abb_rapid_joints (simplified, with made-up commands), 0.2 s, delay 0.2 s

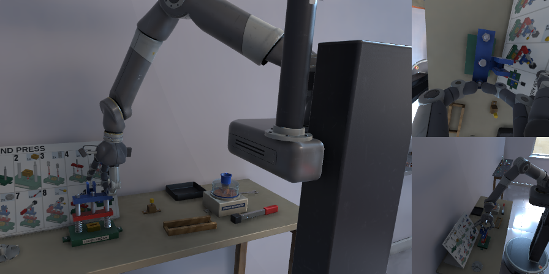R joints -48 55 -8 95 13 31 10, 499 409 147, 4 10 -99, 99 12 5, 6, tips 0 -18 158, 30 118 162, 0 12 159, -30 119 162. Torso joints 979. Base. Camera -539 572 558, 88 -44 -20, -43 -90 5
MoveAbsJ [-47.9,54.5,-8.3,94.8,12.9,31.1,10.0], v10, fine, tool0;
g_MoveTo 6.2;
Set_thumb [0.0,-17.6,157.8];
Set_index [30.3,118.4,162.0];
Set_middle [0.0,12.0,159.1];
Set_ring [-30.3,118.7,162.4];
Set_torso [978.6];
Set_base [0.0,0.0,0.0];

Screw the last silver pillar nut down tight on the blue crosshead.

MoveAbsJ [-55.6,56.2,-18.6,94.6,28.6,34.9,39.8], v300, fine, tool0;
g_MoveTo 0.0;
Set_thumb [0.0,-12.1,155.4];
Set_index [30.3,108.6,169.1];
Set_middle [0.0,5.3,156.6];
Set_ring [-30.3,113.4,165.8];
